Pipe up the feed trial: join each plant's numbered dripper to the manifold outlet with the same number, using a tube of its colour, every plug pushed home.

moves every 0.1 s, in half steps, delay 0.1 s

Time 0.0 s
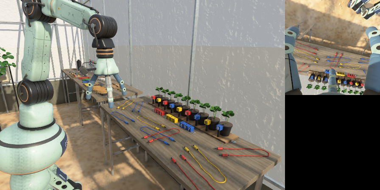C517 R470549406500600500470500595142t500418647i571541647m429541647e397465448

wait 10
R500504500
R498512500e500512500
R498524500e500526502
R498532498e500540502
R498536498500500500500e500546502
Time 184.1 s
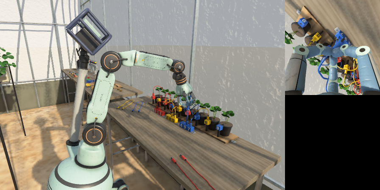C517 R574589486539592507430524567000t500492633i505504630m492507634e465523466

R598518475517510464500t500518485i482489482m522484476
R598522475515510465500t500519484i481488481m523484475
R596530478515510465500i481488480m523483474
R590538478515508467500t500520483m524483473
R575546482512508473500i480487479
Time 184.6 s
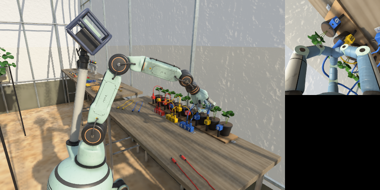C517 R601592479567573515446534577000t500493633i505504630m493507634e475527466

R559550487508506481500
R536546497505504490500
R518538500t500520482
R506520501500500498500t500519484i481488481m523483475
Rt500516488i485490487m519486481
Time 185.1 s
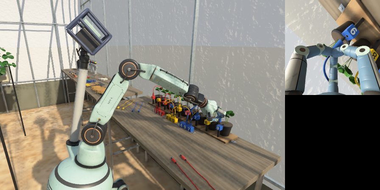C517 R615603476577561516455536582000t500493633i505504630m493507634e487532466

Rt500515488
hold
Rt500516487i485490486
hold
hold
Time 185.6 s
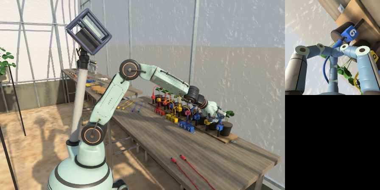C517 R616604476578561516455537581000t500493634i505504631m493507634e487532466

R500500502508502501500
hold
hold
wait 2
R498494500
R498486500498500500500
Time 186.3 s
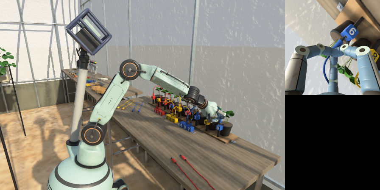C517 R616604477578561517455533583000t500493634i505504631m493507634e487532465

R498482498494502503500
R498482498494502503500
R498482498496500500500
R498482498496500500500
hold
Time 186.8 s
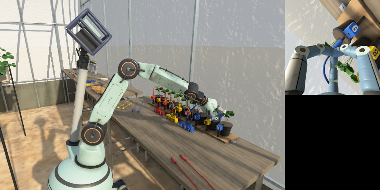C517 R615600476577562515455536582000t500493634i505504631m493507634e485531466

hold
hold
R500500500
R500500500
R500508500504500500500
R500516500508500497500
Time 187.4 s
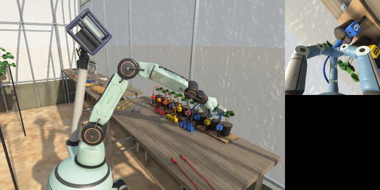C517 R615598476577563514455537582000t500493634i505504631m493507634e485531466

R500520500508500497500
R500518502508500497500
R500512502506502499500
hold
R500500500502500500500
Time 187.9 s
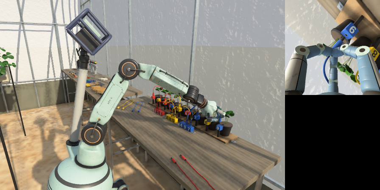C517 R615603476578560517457532584000t500493634i505504631m493507634e486532465

R500500500
hold
hold
hold
R500492500498500500500
R498482498
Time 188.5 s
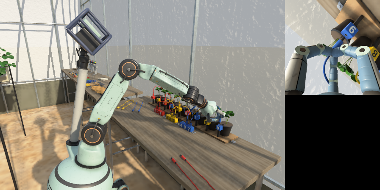C517 R615603476578560518457531584000t500493634i505504631m493507634e486532465

R496478496498500502500
R496478496
R498480496496502502500
R498482496
R500488498
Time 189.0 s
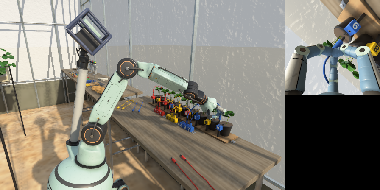C517 R614598476577562516457533584000t500493634i505504631m493507634e484531465

hold
hold
hold
R500508502502500498500
R502516502
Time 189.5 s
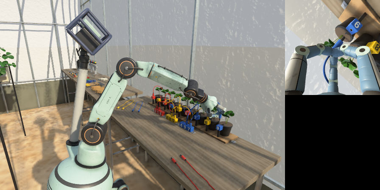C517 R614596475577562516457533584000t500493634i505504631m493507634e484530465

R504520500504500498500
R502520500
R502520502504500500500
R504518502504500500500
hold
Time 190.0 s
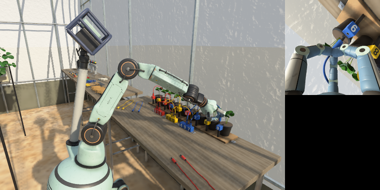C517 R615602476578560518457531585000t500493634i505504631m493507634e485531465

R500502500
hold
hold
hold
R500492500
R498486498
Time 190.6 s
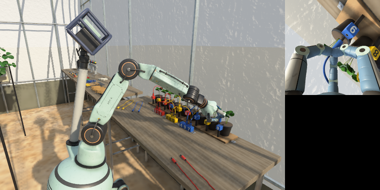C517 R615602476578560518457530585000t500493634i505504631m493507634e486532465

R496482496498502500500
R496482496
R498484498498500502500
R498486498
R498484498
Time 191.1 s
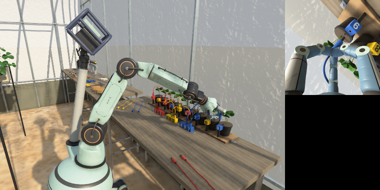C517 R614597475578561517457531585000t500493634i505504631m493507634e484531465

R496484498498500500500
R498490498
hold
hold
hold
R500500500500504504500
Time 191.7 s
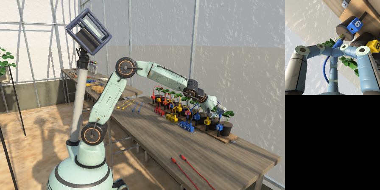C517 R614595475578561516457532585000t500493634i505504631m493507634e483530465

R498498502503506506500
R498500504503510506500
R498500504501514506500
R499500506501516506500
R499500506500516504500
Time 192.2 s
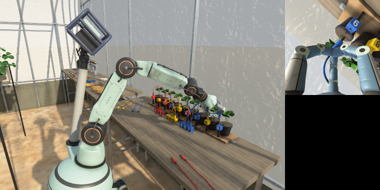C517 R613595475576564511462529588000t500493634i505504631m493507634e483530466

R498502504498516502500
R498502504498518502500
R498502504500518500500
R500502504500518498500
R500504502500518496500
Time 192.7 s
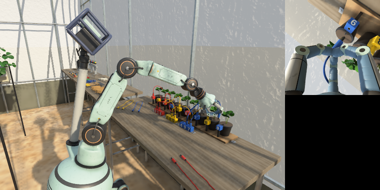C517 R613595476575566499476529593000t500493634i505504631m493507634e483530468

R500504504499516494500
R500508504499516492500
R500510504501516492500
R502516502501514492500
R504522502501512492500
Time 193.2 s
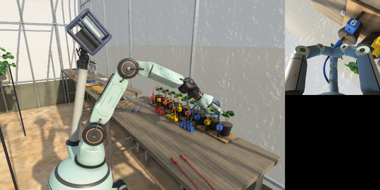C517 R613597477578561487493530595000t500493634i505504631m493507634e484531470

R506526501501508494500
R506526499500504498500
R504516500
hold
hold
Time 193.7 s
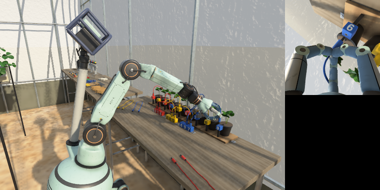C517 R614603477579558482500530595000t500493634i505504631m493507634e487533471

hold
R502506498502500500500
R502512498
R504510500
R504506502
R506504501
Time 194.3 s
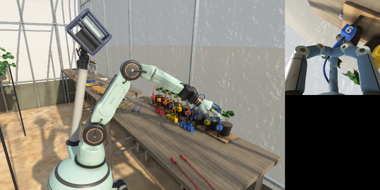C517 R615605477579558483500529596000t500493634i505504631m493507634e487534472

R506504501
R506506503
R506506503
R504506502
R500506498
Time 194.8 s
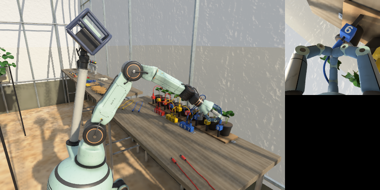C517 R617606477579558483500529596000t500493634i505504631m493507634e489535472

R498508498
R498510498t500517486i483489484m521484478
Rt500519484i481488481m523483475
Rt500521482i480487478m525483472
hold
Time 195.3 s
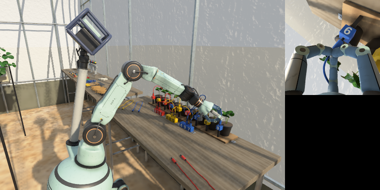C517 R616607477580558483500529596000t500493634i505504631m493507634e489535472

hold
R500514500
R500520500
R500524500
R500524500
R502528500
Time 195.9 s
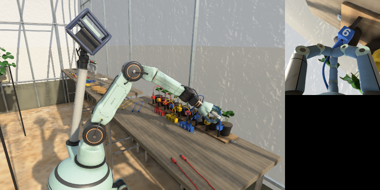C517 R616608477580558483500529596000t500493634i505504631m493507634e490535472

R502532498500500502500
R502536498i480487478
R504538500
R502534500
R504532500
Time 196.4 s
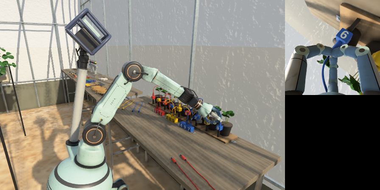C517 R616609477581557483500529596000t500492634i504504631m492507634e490536472

R504524500
R504514500
R504504500
R502494500m526483471
R502494500
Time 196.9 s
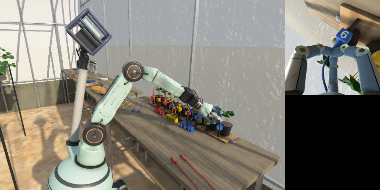C517 R616609477580558483500529596000t500493634i504504631m492507634e490535472

Rt500520483i481487480m524483473
Ri480487478m524482472
Rt500521482i479486477m525482471
Rt500520482i479487477
R500506500t500513487i486490484m518486479
R500510500t500499495i499498496m503495492
R500508500t500489499i510505501m492501497
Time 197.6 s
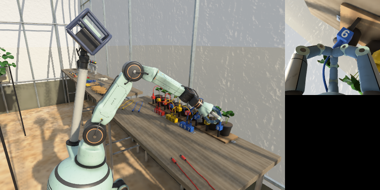C517 R616609477580558483500529596000t500493634i505504631m493508635e490535472

R500500498t500489500i512507502m490503498
R488486495i513507503m489504500
R473478492i510506503m491503501
R455472486502502504500i503502501m494502501
R440470477507504507500i499500500m496501501
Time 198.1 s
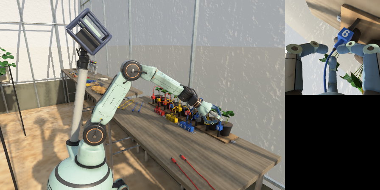C517 R613607476580558483500529596023t500481633i517510632m483510632e487533471

R439476467511508511500
R445486463513510515500m499500501
R455496464516512519500i499499500m500499500
R459504463518512521500m501499500
R461508461522514524500m502499500
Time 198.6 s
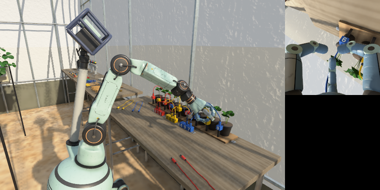C517 R598602468571568484504519598025t500481633i517510632m480511633e474526468

R462514455524516528500m502499500
R459520447529518532500m502499500
R457528439535522537500m502499500
R454530436537524539500
R452532432538524541500
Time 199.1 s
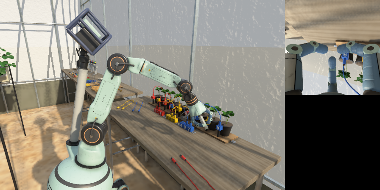C517 R586607455548588494518496598023t500481633i516510632m482510633e474526464

R454530432538524541500
R454532432538524543500
R452534430538524543500
R452534430538524541500
R450538430538526543500
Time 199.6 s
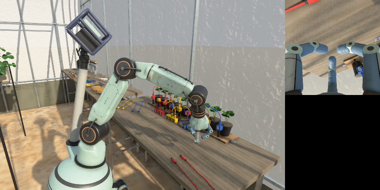C517 R572616437514597522545474585022t500481633i516509632m483509633e486531454

R452540434536524541500
R453546446533522539500
R454552460531520533500
R468544483520512520500
R486530503507504507500
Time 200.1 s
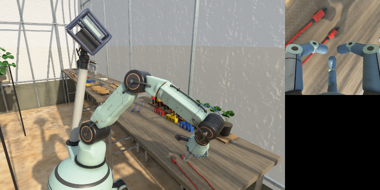C517 R558628422489584553572470562022t500481633i516509632m483509633e499543435

R495516508500500504500
hold
hold
R500500500
hold
R500502504500498500500
